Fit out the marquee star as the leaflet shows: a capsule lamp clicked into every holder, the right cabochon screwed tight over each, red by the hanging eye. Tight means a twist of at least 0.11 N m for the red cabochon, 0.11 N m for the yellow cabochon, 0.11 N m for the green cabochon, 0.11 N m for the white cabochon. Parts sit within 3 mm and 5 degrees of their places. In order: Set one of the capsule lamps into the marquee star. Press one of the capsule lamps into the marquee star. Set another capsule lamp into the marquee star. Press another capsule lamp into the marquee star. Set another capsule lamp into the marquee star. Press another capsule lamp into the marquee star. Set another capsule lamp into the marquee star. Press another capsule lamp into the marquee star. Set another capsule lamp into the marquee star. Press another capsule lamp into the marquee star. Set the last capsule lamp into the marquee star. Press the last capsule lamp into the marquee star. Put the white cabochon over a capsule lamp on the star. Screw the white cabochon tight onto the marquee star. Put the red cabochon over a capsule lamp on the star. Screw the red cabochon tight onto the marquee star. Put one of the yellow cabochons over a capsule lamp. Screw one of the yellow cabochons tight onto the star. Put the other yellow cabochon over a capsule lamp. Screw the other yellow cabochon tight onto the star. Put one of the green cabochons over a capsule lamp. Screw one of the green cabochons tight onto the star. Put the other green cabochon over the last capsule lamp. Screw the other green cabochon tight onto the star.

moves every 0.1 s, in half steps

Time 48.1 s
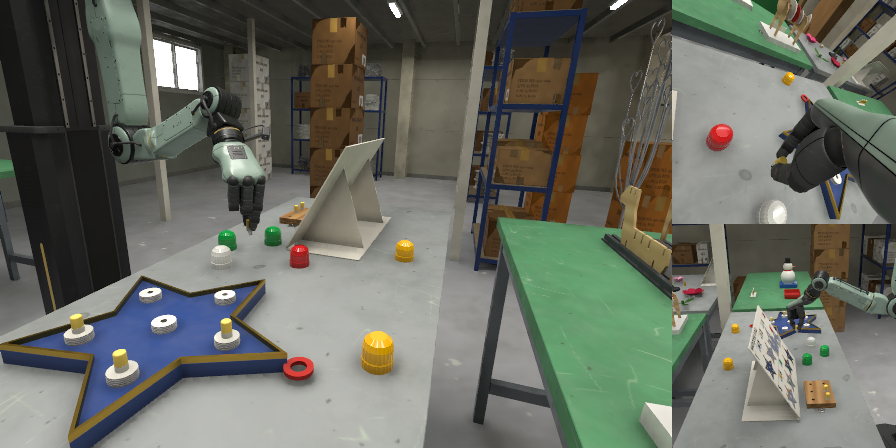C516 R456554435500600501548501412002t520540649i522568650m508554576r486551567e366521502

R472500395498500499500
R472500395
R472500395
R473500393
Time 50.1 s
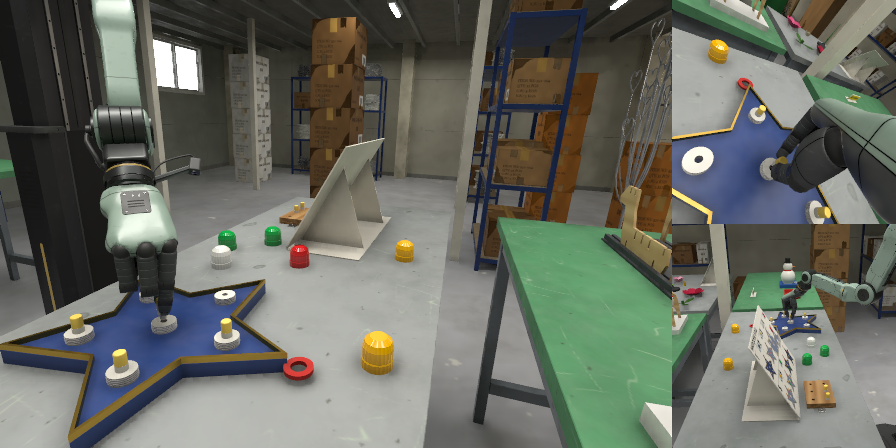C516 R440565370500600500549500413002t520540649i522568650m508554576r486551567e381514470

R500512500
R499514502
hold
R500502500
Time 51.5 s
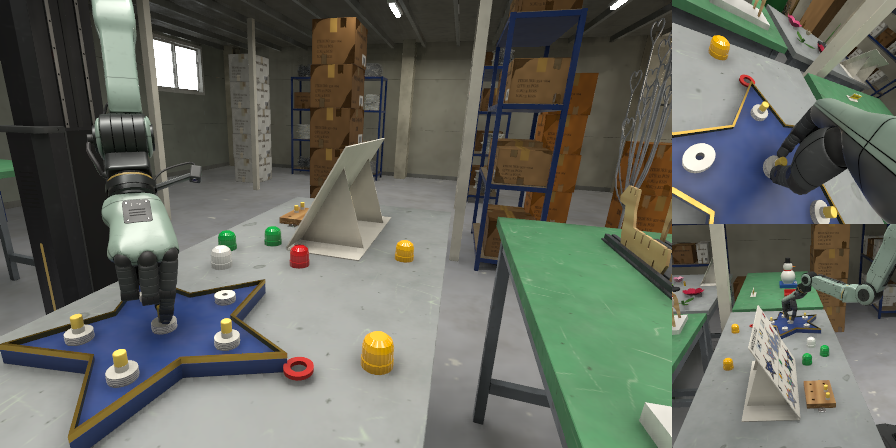C516 R440567370500600500549500413008t519536649i521572651m508555577r486551567e381514470

Rt500497500i499505500m500498508r500497509
Rt500501500m500496507r500498509
Rt500503500m500498507r500499506
R500496500t500501500i500501500m499500506r500500504
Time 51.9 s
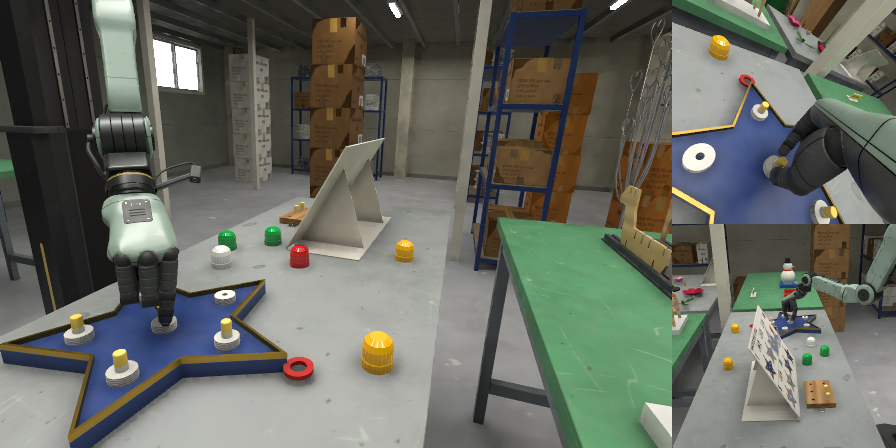C516 R440567370500600500549500413009t519536649i521576651m508552586r487548578e381514470

R499478502t500498500i499503500
R498460504
R492464514i500502500m500500501r500500501
R486478522
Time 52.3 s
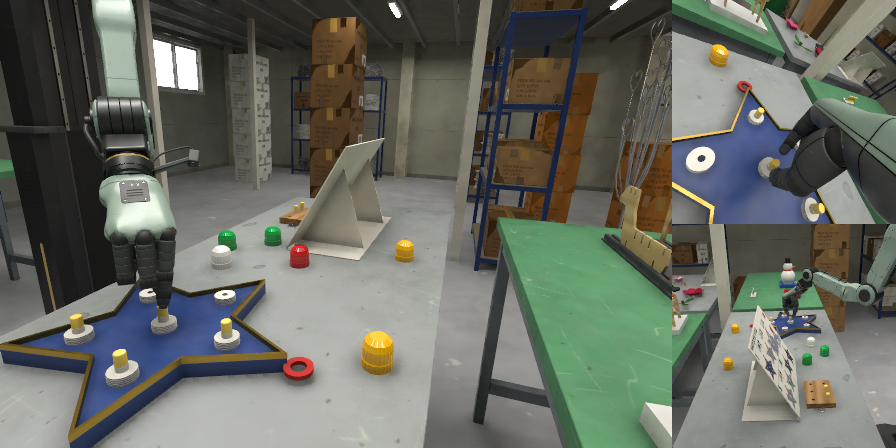C516 R438560372500600500549500413013t519533649i520579651m508552589r487548579e380514471

R484494524
R488506519
R494520510
R499526502
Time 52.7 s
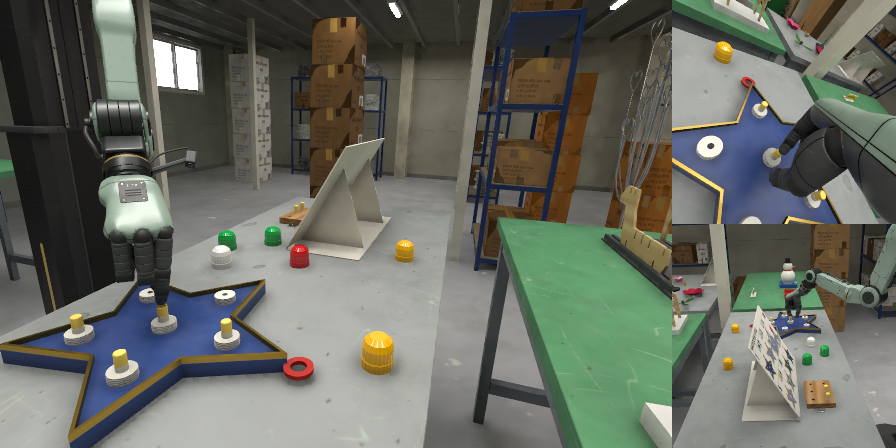C516 R436562375500600500549500413013t519533649i521578650m508552589r487548580e378516475

R500528500
R498534504i499502500
R498534506
R498530506i499505501
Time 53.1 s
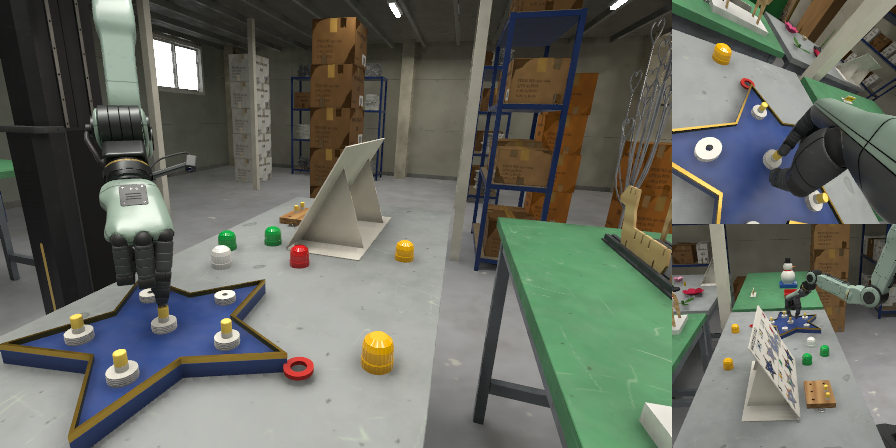C516 R437563374502600498549497413012t519533649i521575649m508552589r487548580e378516475

R495510507i499506501
R495490507
R499488502i499505501
Ri499501501
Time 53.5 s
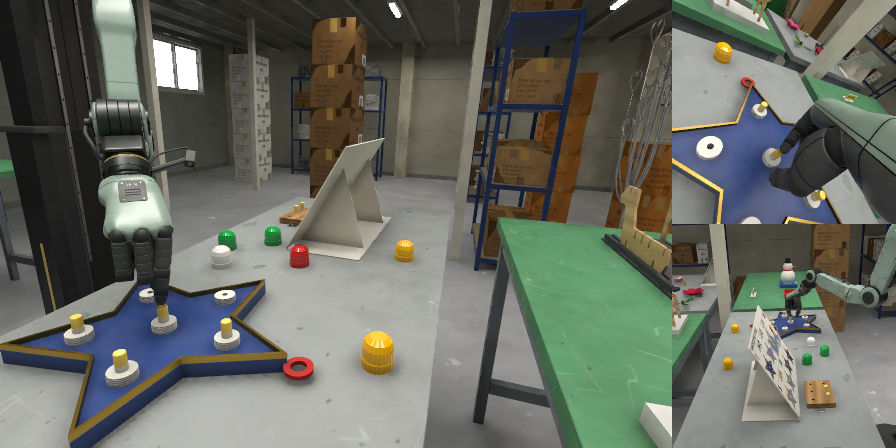C516 R436561375500600500549500413015t519533649i520582650m508552589r487548580e378516475

R499496502i500499500
Ri500497500
R502496501
R502486510
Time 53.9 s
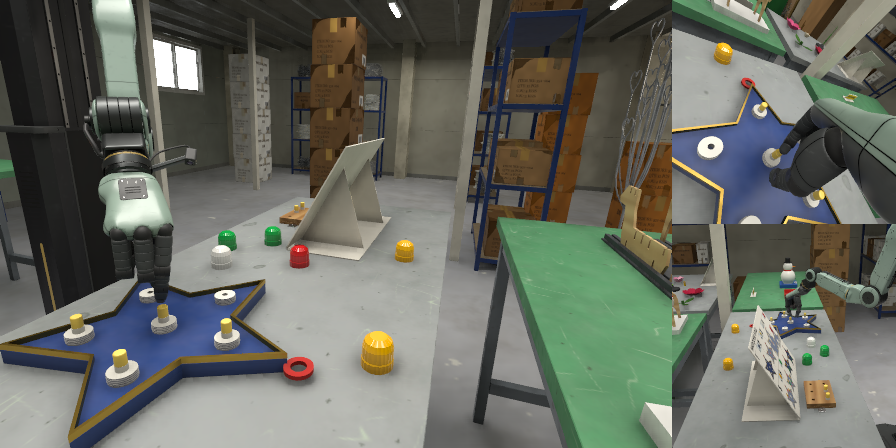C516 R436560376500600500549500413014t519533649i520580651m508552589r487548580e378516475

R505476524500498500500
R511478557
R518484586
R523492601
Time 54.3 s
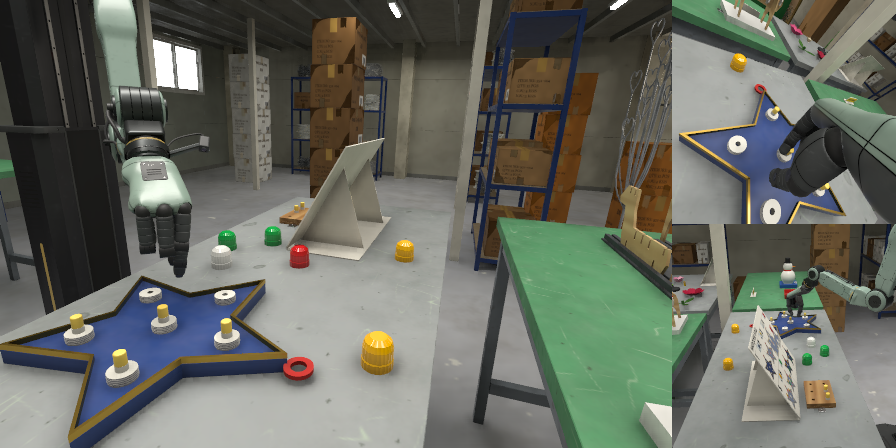C516 R439556390500600500550500413014t519533649i520579651m508552589r487548580e376518483

R524496603500498500500
R523500605
R523500605502498501500
R523502605
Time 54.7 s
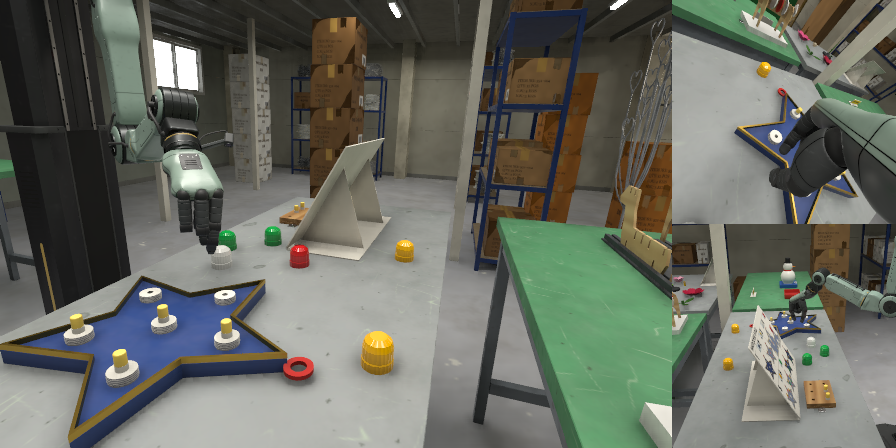C516 R444555413500600499551499414014t519533649i520579651m508552589r487548580e369521497

R523502607503496499500
R523502607
R523500605
R523500605502498501500
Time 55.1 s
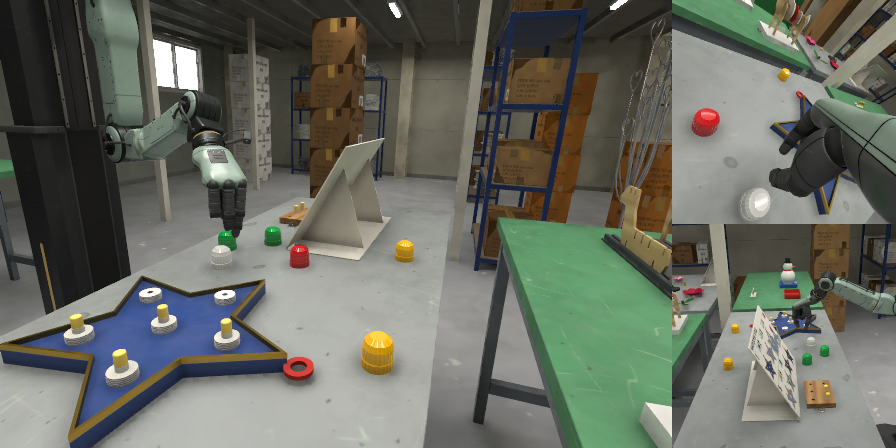C516 R448555437500600499552499414014t519533649i520579651m508552589r487548580e360521506

R525502606502496501500
R525502606503496499500
R523502605503496499500
R522502604
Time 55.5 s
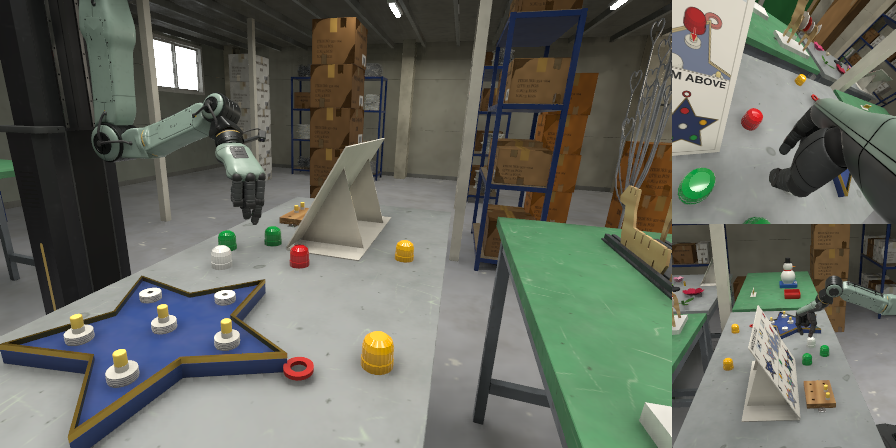C516 R453556460500600499554499416014t519533649i520579651m508552589r487548580e353520507

R524500603
R524500603502496501500
R525502606
R525502606504496500500
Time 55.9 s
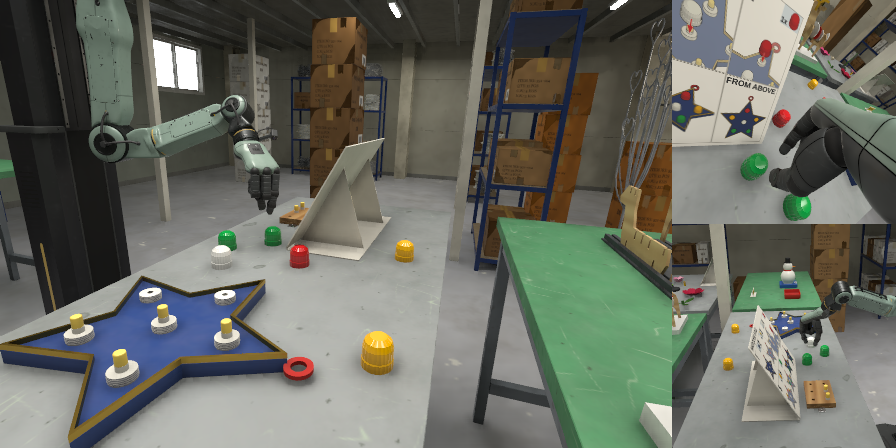C516 R458555484500600498555498417014t519533649i520579651m508552589r487548580e353521503

R525500606
R525502608504496502500
R525502608
R525502606502498501500
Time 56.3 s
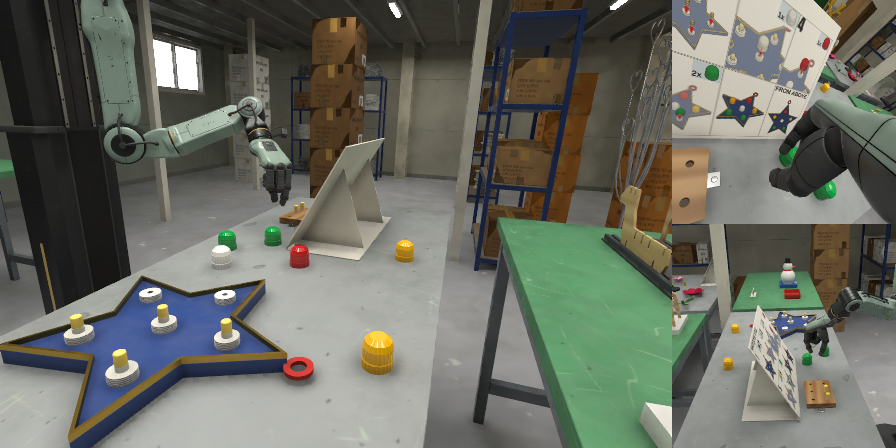C516 R462556507500600499557499418014t519533649i520579651m508552589r487548580e361521503

R525500606502498501500
R525502608
R525506608504496502500
R522510602
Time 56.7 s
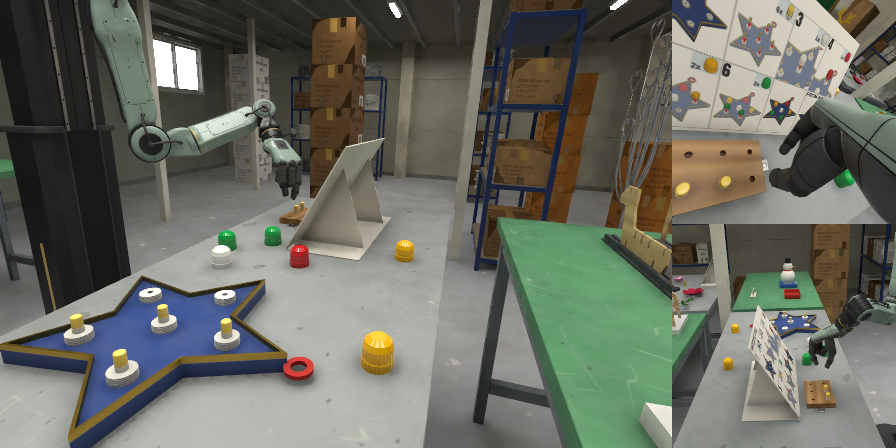C516 R467557531500600499558499419014t519533649i520579651m508552589r487548580e373520509

R522516594
R516522570
R510526543
R505518519
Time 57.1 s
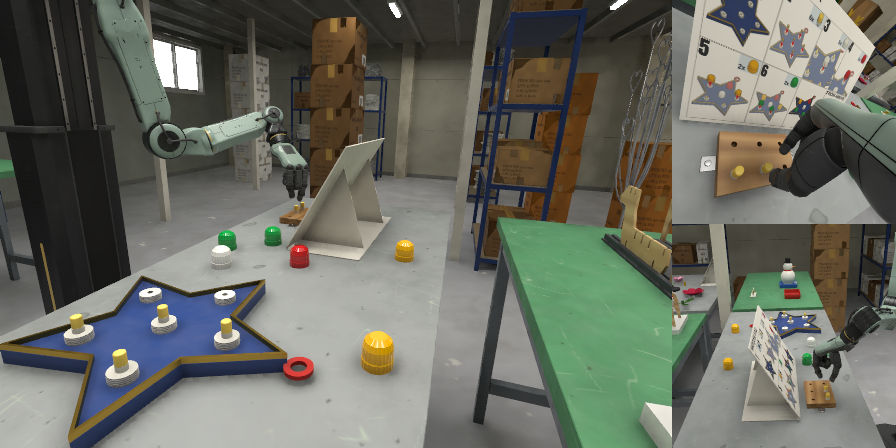C516 R470562544500600499558500419014t519533649i520579651m508552589r487548580e380519516

hold
hold
R500518500
R502536501t500502500i500498500
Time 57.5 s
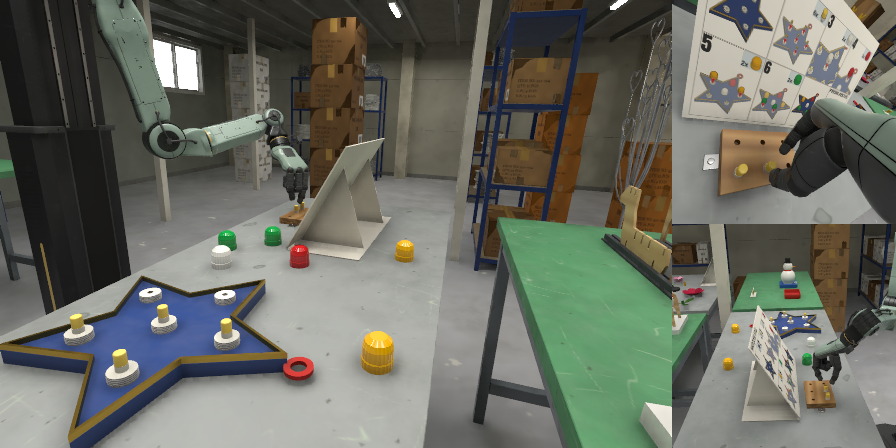C516 R470565544500600500558500419014t519533649i520579651m508552589r487548580e380519516

R500538500
R500532500i500496500
R500522500t500504500i501494500
R500510500t500505500i501493500
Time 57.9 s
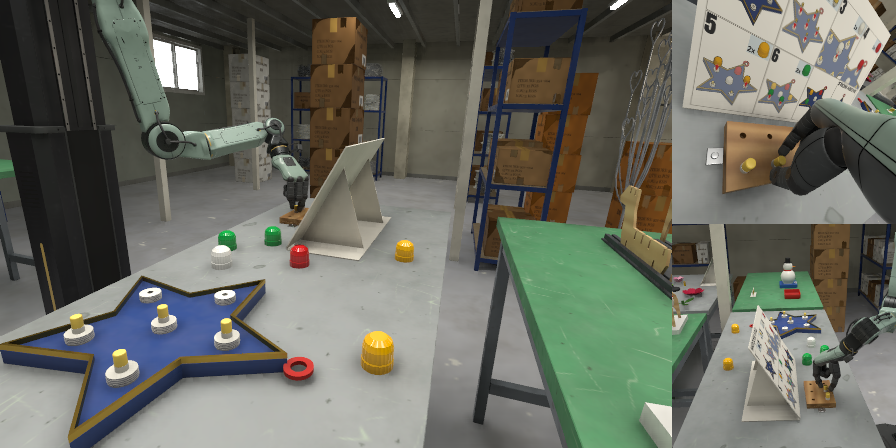C516 R470571544500600500559500419008t519537649i521574651m508552589r487548580e380519516

Rt500505500i501493500
Rt500505500i501493500
Rt500505500i501493500
Rt501504499i501495498
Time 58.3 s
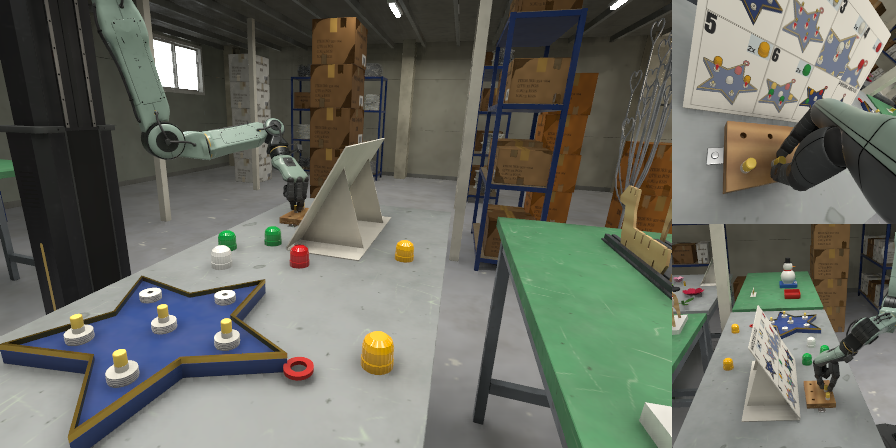C516 R470571544500600500559500419002t519540650i522569652m508552589r487548580e380519515

Rt501507497i501492496m500500497r500500497
Rt501511496i501489495m500500496r500500496
R500498500
R500482500m500500496r500500496
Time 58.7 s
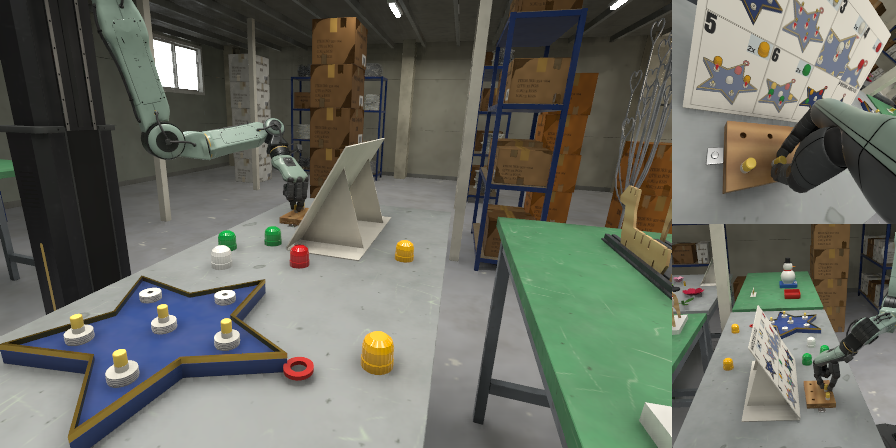C516 R470570544500600500559500419001t519540648i522569650m508552586r487548576e380519515

R500462496i502490497m500500496
R496442479r500500497
R488434456m500500496r500501497
R484446430
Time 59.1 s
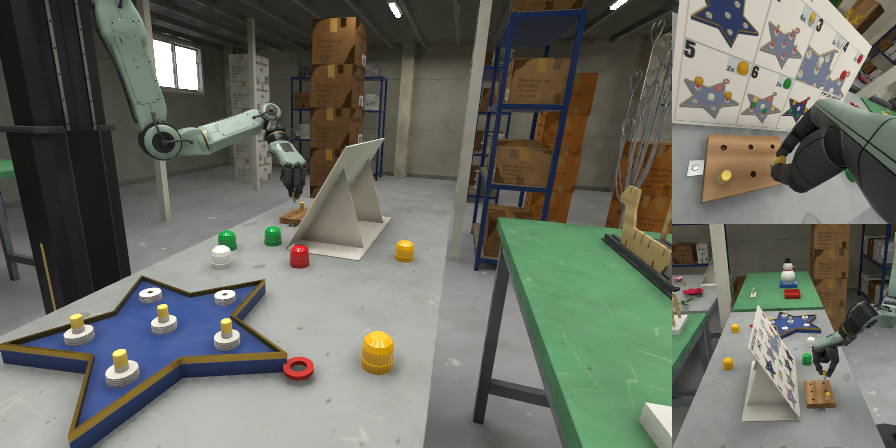C516 R469558537500600501559500419001t519541648i522569650m508553581r487549572e378519514

R480466407m500500496r500501497
R478482398
R476492397m500501497r500501497
R478496398
